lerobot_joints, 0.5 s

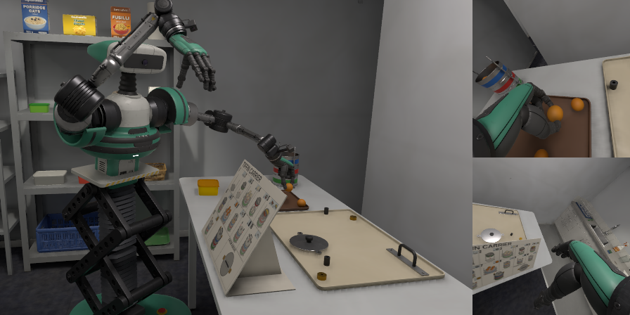R joints 113 33 -52 92 71 -115 49, 495 -137 1275, 0 0 -100, 100 0 0, 96, tips 15 -12 123, 21 106 124, 4 106 125, -13 107 122, -28 104 102. L joints 35 77 -39 104 38 -85 113, 480 505 844, 17 -1 -99, -12 -99 -1, 18, tips 15 -24 125, 15 -70 125, 7 -44 67, -10 -41 60, -21 -40 54. Torso joints 231. Base. Camera 1206 -971 1312, -55 81 -21, 82 57 3
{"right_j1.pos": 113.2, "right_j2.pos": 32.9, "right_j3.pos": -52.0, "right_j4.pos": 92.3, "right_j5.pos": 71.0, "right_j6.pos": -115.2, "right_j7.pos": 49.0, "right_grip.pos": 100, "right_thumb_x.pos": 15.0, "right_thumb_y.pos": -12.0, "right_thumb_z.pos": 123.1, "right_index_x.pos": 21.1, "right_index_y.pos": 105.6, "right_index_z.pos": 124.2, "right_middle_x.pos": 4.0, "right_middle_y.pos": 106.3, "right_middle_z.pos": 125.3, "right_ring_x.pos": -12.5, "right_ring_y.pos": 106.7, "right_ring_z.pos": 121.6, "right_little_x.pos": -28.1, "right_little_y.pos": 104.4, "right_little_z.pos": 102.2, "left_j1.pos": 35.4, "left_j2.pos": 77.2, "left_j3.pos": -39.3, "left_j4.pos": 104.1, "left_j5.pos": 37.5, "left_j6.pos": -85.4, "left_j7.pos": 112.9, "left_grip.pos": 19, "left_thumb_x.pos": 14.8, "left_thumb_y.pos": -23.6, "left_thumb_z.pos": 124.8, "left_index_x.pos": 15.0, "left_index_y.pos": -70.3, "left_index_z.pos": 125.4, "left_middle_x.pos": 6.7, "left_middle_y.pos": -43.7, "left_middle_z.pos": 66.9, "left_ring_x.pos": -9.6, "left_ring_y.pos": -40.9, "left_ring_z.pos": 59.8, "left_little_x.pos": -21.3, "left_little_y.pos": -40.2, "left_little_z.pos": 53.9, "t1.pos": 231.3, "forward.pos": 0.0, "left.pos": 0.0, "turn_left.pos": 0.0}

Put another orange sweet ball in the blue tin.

{"right_j1.pos": 113.2, "right_j2.pos": 32.9, "right_j3.pos": -52.0, "right_j4.pos": 92.3, "right_j5.pos": 71.0, "right_j6.pos": -115.2, "right_j7.pos": 49.1, "right_grip.pos": 100, "right_thumb_x.pos": 14.9, "right_thumb_y.pos": -12.0, "right_thumb_z.pos": 123.1, "right_index_x.pos": 21.1, "right_index_y.pos": 105.6, "right_index_z.pos": 124.3, "right_middle_x.pos": 3.9, "right_middle_y.pos": 106.3, "right_middle_z.pos": 125.3, "right_ring_x.pos": -12.6, "right_ring_y.pos": 106.7, "right_ring_z.pos": 121.6, "right_little_x.pos": -28.2, "right_little_y.pos": 104.3, "right_little_z.pos": 102.2, "left_j1.pos": 33.7, "left_j2.pos": 96.7, "left_j3.pos": -36.1, "left_j4.pos": 100.8, "left_j5.pos": 55.3, "left_j6.pos": -78.0, "left_j7.pos": 108.9, "left_grip.pos": 4, "left_thumb_x.pos": 15.1, "left_thumb_y.pos": -29.7, "left_thumb_z.pos": 123.8, "left_index_x.pos": 15.6, "left_index_y.pos": -64.4, "left_index_z.pos": 124.4, "left_middle_x.pos": 6.7, "left_middle_y.pos": -43.7, "left_middle_z.pos": 66.8, "left_ring_x.pos": -9.7, "left_ring_y.pos": -41.1, "left_ring_z.pos": 59.7, "left_little_x.pos": -20.3, "left_little_y.pos": -40.2, "left_little_z.pos": 54.5, "t1.pos": 231.4, "forward.pos": 0.0, "left.pos": 0.0, "turn_left.pos": 0.0}
